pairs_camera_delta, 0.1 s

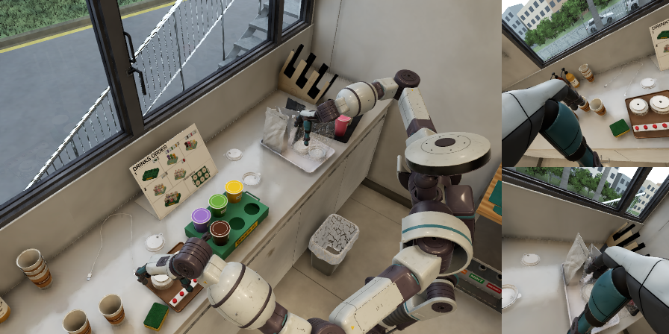R 251 -166 1985, -17 70 69, -23 -71 67, 116, tips 21 -10 153, 30 126 154, 5 126 154. L -261 360 1271, -1 70 71, 96 20 -19, 119, tips 22 14 152, 30 -130 154, 6 -130 154. Base. Camera 1579, 1 -71 -71

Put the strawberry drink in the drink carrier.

R: position x=+42 y=-39 z=+32 rotation rx=-0.1 ry=+0.6 rz=-1.3 grip=+1 thumb thumb_x=+0 thumb_y=-1 thumb_z=+0 index index_x=+0 index_y=+0 index_z=+0 middle middle_x=+0 middle_y=+0 middle_z=+0 | L: position x=+0 y=+0 z=-1 | base forward=+0 left=+0 turn_left=+0.0
